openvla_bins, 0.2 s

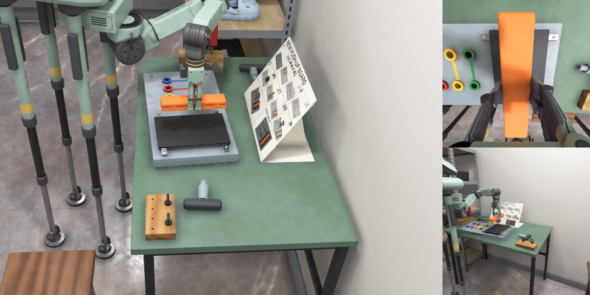R -95 -160 1771, -7 76 65, 17 65 -74, 48. Base. Camera 1197, 6 -76 -64

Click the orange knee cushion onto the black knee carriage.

125 150 141 128 128 128 98 128 128 128
